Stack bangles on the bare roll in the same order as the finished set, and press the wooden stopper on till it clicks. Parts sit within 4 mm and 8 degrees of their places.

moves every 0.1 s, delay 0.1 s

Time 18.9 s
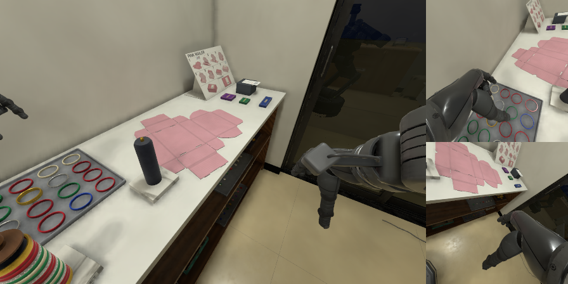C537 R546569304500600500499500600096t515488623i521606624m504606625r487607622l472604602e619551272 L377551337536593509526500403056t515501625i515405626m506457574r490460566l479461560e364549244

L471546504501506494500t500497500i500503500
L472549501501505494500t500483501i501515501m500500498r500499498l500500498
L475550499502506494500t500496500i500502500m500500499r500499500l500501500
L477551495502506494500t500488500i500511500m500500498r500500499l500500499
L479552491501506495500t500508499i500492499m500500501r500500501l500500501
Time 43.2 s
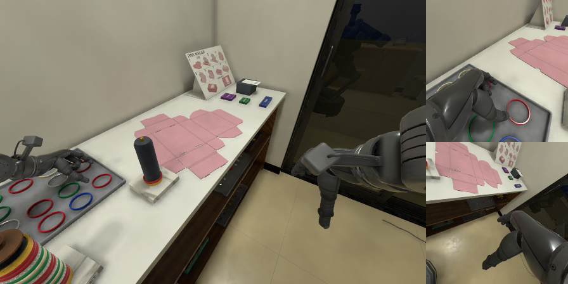C537 R546569304500600500499500600096t515488623i521606624m504606625r487607622l472604602e619551271 L391604352553582521537499407051t515499625i515408626m506456574r490460566l478461559e364561241

L526498484500485500500
L525499485500484500500
L519498489500484500500
L512499493500486500500
L507499495501489500500
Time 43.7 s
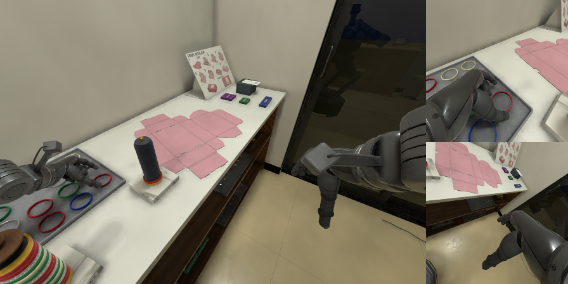C537 R546568304500600500499500600096t515488623i521606624m504606625r487607622l472604602e619551272 L402604347547582533558500419051t515499625i515408626m506456574r490460566l478461559e363560238

hold
L502498499500498500500
hold
hold
hold
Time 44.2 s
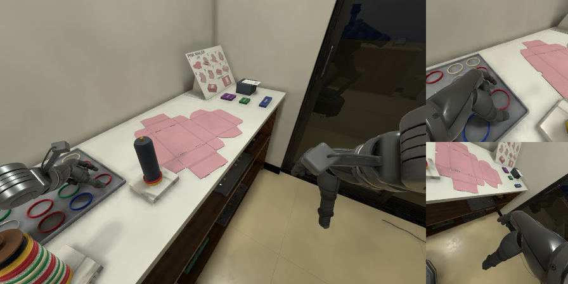C537 R546569304500600500499500600096t515488623i521606624m504606625r487607622l472604602e619552272 L403604346543582538566500425051t515499625i515408626m506456574r490460566l478461559e363560239

L500504499t500497500i499503500
L500510499i500504500m500500499
L500512499t500500499i500501500m500500501
L500508499t501500500i500501500
Lt500496500i500504500m500500499r500500499l501500499
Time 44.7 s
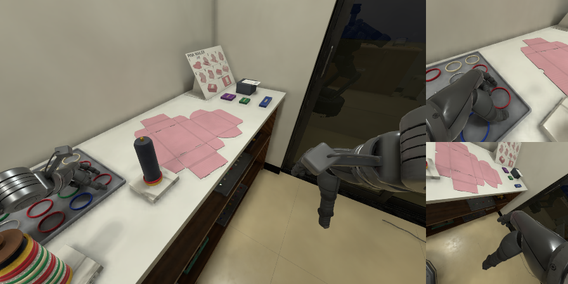C537 R546569304500600500499500600096t515488623i521606624m504606625r487607622l472604602e619551272 L403608346543582538566500425048t515497624i515411626m506456574r490460566l478461559e363561239

Lt500497500i500501500m500501500r500500501l501500500
Lt500495500i500503500m500500498r500500499l500500499
Li500502500m500500497r500500498l500500498
Lm500500497r500500497
L500500499t499496500i500504500m500500498
L500501499t499496500m500500498r500499498l500499499
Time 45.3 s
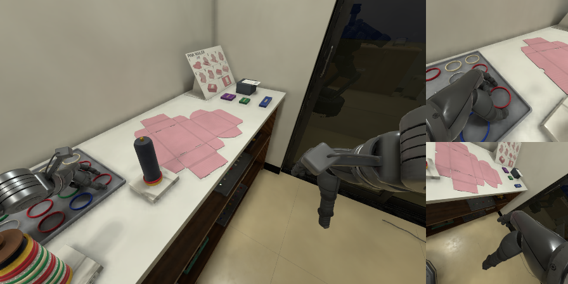C537 R546569304500600500499500600096t515488623i521606624m504606625r487607622l472604602e619552272 L403608346543582538566500425042t516493624i515414626m506456571r490460563l479461557e363561239

Lt499496500i500504500l500499498
Lt499496500i500504500r500499498
Lt499496500m500500499
Lt499496500i500504500
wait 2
L500499499
L500496499
L500492499
L501487499
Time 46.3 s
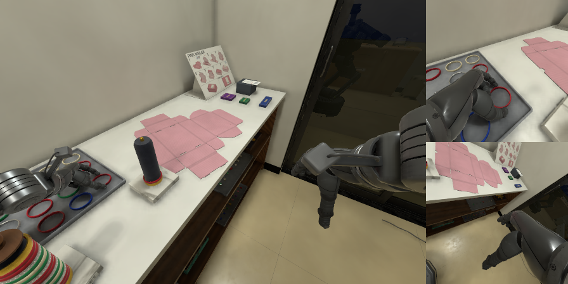C537 R546569304500600500499500600096t515488623i521606624m504606625r487607622l472604602e619552272 L403608346543582538566500425038t516490624i516417626m506456568r490459561l478460555e363561238

L503481499500502499500t500496500i500504500
L507475500500506499500
L512469500500511499500
L516463501500515499500
L520458501501518499500
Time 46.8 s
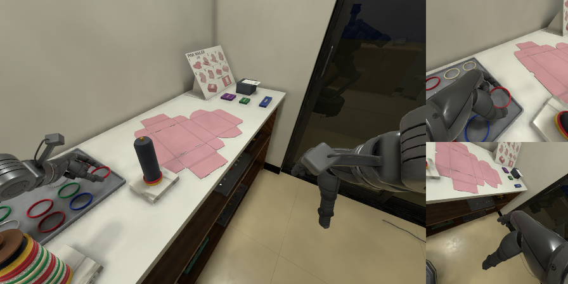C537 R546568304500600500499500600096t515488623i521606624m504606625r487607622l472604602e619551272 L406597346548582533558499419038t515490625i515417626m506456568r490459561l478460555e363559238

L522456501501519499500
L524456500501519499500
L526458500501520499500
L529460501500520499500t502495500e507495523
L532462501500520499500e509495527
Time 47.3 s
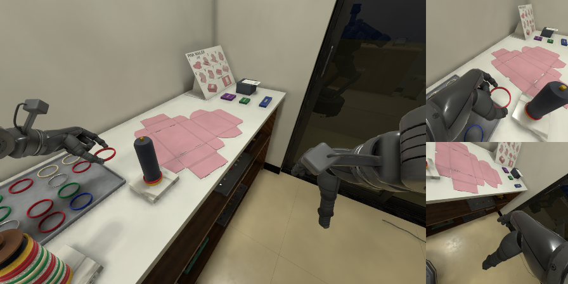C537 R546569304500600500499500600096t515488623i521606624m504606625r487607622l472604602e619552272 L418577346557580517529499404038t515490625i515417626m506456568r490459561l478460555e364558244

L535465501501519499500e511495529
L538470501501519498500
L540473501501519498500
L541477501500519498500
L537483501500518499500t499496500
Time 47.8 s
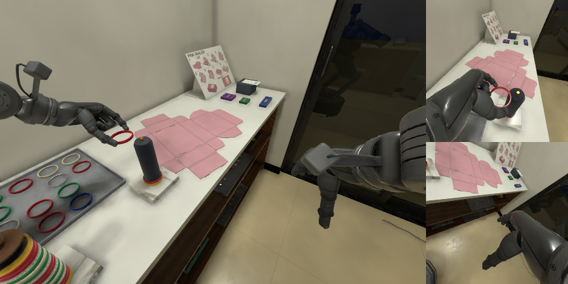C537 R546569304500600500499500600096t515488623i521606624m504606625r487607622l472604602e619551271 L436561346561579497496500400038t517489625i515417626m506456568r490459561l478460555e370556258

L531490501501515499500
L521496500501510499500
L512499499500505499500
L506500499500502500500
hold
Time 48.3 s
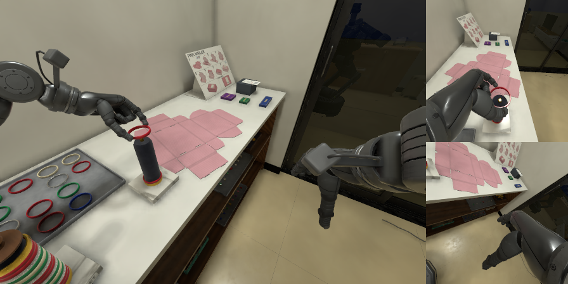C537 R546569303500600500499500600096t515488623i521606624m504606625r487607622l472604602e619551271 L447558346561578485477500403038t516489625i515417626m506456568r490459561l478460555e376556268

hold
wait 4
L500500499
hold
hold
hold
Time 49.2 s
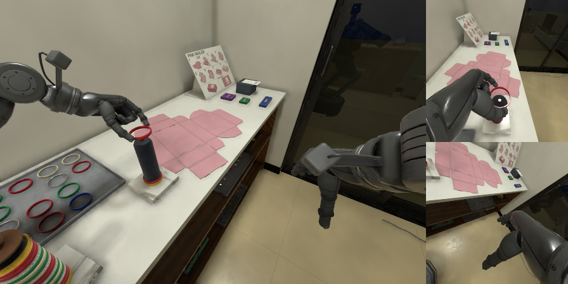C537 R546569303500600500499500600096t515488623i521606624m504606625r487607622l472604602e619551271 L448559346561578486477500403038t516489625i515417626m506456568r490459561l478460555e376556269

L500507498
L500515497
L500520498
L500519499
L500520499e497505495
